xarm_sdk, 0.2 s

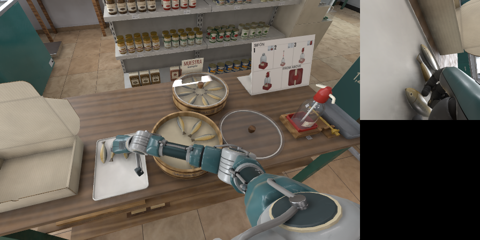R 610 -23 803, 48 -21 -85, 41 91 1, 20, tips 16 23 106, 17 70 107, 6 44 74, -10 40 66, -21 39 60. Base. Camera 121 -40 1498, 58 -30 -76, -47 -88 0
arm.set_servo_cartesian([609.6, -22.6, 802.9, 179.5, 31.8, 155.5])
arm.set_gripper_position(174)
arm.move_thumb(16.1, 22.5, 106.3)
arm.move_index(17.0, 70.5, 107.0)
arm.move_middle(6.4, 43.8, 73.9)
arm.move_ring(-9.9, 40.3, 65.8)
arm.move_little(-21.2, 38.9, 59.9)
base.move(0.0, 0.0, 0.0)

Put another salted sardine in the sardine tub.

arm.set_servo_cartesian([609.8, -22.6, 801.3, 178.9, 31.7, 155.1])
arm.set_gripper_position(114)
arm.move_thumb(17.1, 27.4, 106.2)
arm.move_index(17.0, 66.8, 107.9)
arm.move_middle(6.4, 43.6, 73.7)
arm.move_ring(-9.9, 40.2, 65.9)
arm.move_little(-20.9, 38.9, 59.8)
base.move(-0.2, 0.0, 0.0)
